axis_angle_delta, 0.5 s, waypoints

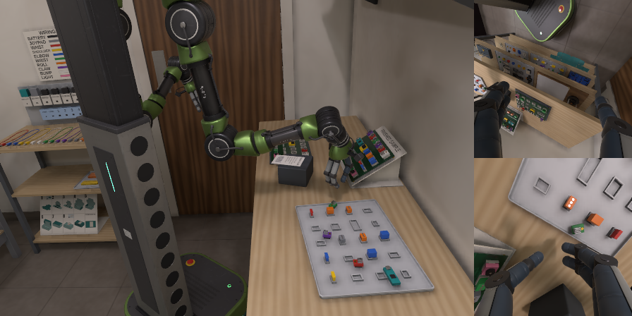R 318 -575 75, -5 2 -100, -97 24 5, 28, tips 0 -23 145, 12 22 147, -12 21 146. L 441 189 187, 0 -48 -88, 68 64 -36, 126, tips 0 75 145, 12 -74 147, -12 -74 147. Base. Camera -617 -991 679, 66 61 -44, 64 -76 -10

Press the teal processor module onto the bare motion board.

right position: -14.0 -14.1 -0.6; rotation: -0.02 0.02 -1.00 18.0; gripper: 2.7; thumb: 0.0 0.0 0.0; index: 0.0 0.0 0.0; middle: 0.0 0.0 0.0
left position: 0.0 0.0 0.0; rotation: 0.62 0.79 0.02 0.1
base: 0.0 0.0 0.0
